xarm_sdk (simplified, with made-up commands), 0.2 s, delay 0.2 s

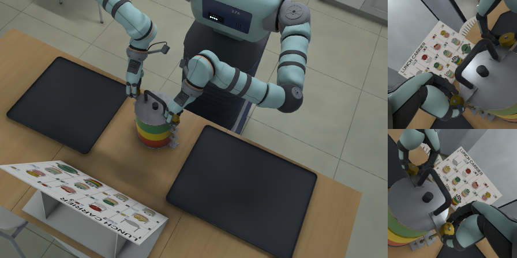R 549 -150 185, 0 1 -100, 100 7 0, 20, tips 12 24 104, 20 58 105, 6 57 105. L 585 7 186, -1 1 -100, -95 32 1, 19, tips 14 -24 104, 20 -56 105, 5 -57 105. Base. Camera 1118 222 1125, -48 -13 -87, -40 91 8
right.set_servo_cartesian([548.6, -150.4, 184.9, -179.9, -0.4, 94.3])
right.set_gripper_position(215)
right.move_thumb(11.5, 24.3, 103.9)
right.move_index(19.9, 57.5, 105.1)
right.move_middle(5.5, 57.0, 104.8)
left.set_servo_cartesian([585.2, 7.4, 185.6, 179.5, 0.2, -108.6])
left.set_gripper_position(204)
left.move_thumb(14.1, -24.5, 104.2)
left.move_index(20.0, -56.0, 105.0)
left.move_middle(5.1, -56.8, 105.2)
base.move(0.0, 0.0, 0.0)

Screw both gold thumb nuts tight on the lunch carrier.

right.set_servo_cartesian([549.5, -148.9, 185.5, -179.6, 0.0, 49.9])
right.set_gripper_position(58)
right.move_thumb(13.5, 34.8, 101.0)
right.move_index(18.8, 52.0, 104.1)
right.move_middle(5.0, 52.1, 103.4)
left.set_servo_cartesian([586.1, 9.2, 186.2, 180.1, -0.1, -145.6])
left.set_gripper_position(49)
left.move_thumb(13.5, -36.2, 101.3)
left.move_index(19.1, -49.9, 104.0)
left.move_middle(4.9, -49.5, 103.3)
base.move(-0.1, -0.1, 0.0)
